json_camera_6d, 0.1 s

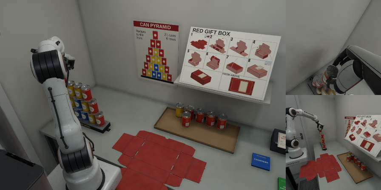R -503 -121 1369, -18 79 59, 5 -59 81, 28, tips 21 33 176, 22 101 178, 9 64 89, -14 61 80, -31 59 72. Base. Camera 1011, -6 -81 -58
{"arm": {"position": [-0.503, -0.121, 1.369], "rotation": [-0.982, -0.176, -0.063, 0.054, -0.590, 0.806], "gripper": 0.028, "thumb": [0.021, 0.033, 0.176], "index": [0.022, 0.101, 0.178], "middle": [0.009, 0.064, 0.089], "ring": [-0.014, 0.061, 0.080], "little": [-0.031, 0.059, 0.072]}, "base": [0.000, 0.000, 0.000]}

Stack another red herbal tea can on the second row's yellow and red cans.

{"arm": {"position": [-0.502, -0.103, 1.382], "rotation": [-0.981, -0.181, -0.064, 0.057, -0.593, 0.803], "gripper": 0.012, "thumb": [0.025, 0.061, 0.169], "index": [0.025, 0.074, 0.171], "middle": [0.009, 0.064, 0.088], "ring": [-0.014, 0.060, 0.080], "little": [-0.030, 0.059, 0.072]}, "base": [0.000, 0.000, 0.000]}
